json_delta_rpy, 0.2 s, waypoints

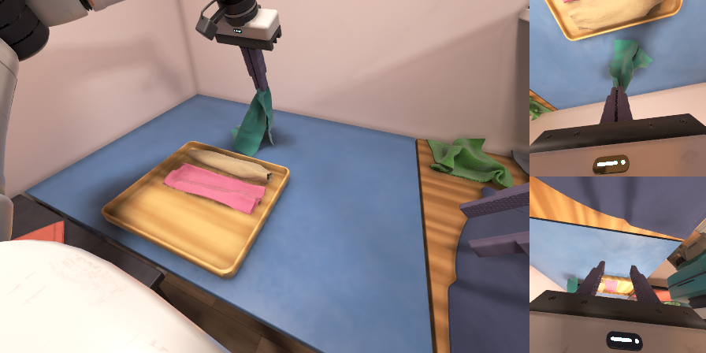R 457 -116 136, -7 61 -79, -99 -12 0, 60. L 613 350 202, 45 4 -89, -6 100 2, 2. Base. Head 32 42. Camera 141 44 398, 63 39 -67, 53 -85 0

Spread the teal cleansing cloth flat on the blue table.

{"right": {"position": {"x": -0.2, "y": 0.2, "z": -0.1}}, "left": {"position": {"x": 3.7, "y": -19.5, "z": 33.8}, "rotation": {"roll": 2.2, "pitch": -2.1, "yaw": -7.5}}, "head": {"pan": 0.2, "tilt": 0.0}}
